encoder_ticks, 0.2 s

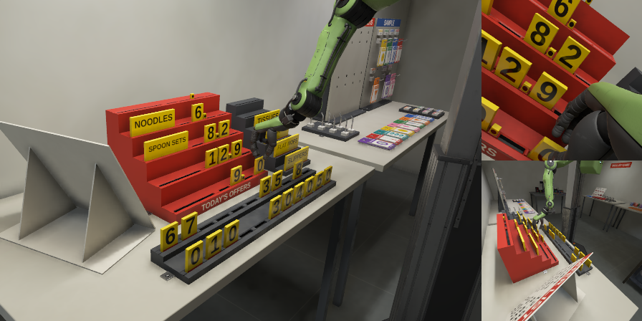R joints -56 47 71 -43 145, -58 -627 99, -2 -10 -99, -36 -93 10, 18, tips 15 30 124, 23 63 126, 6 64 126, -10 41 66. Torso joints 934. Base. Camera 1074 -369 526, -90 -26 -36, -30 95 7
1409,2581,2860,1561,3701,18,15,30,124,23,63,126,6,64,126,-10,41,66,934,0,0,2048

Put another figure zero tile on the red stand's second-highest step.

1399,2595,2961,1449,3686,19,15,30,124,23,63,126,6,64,126,-10,41,66,933,0,0,2048
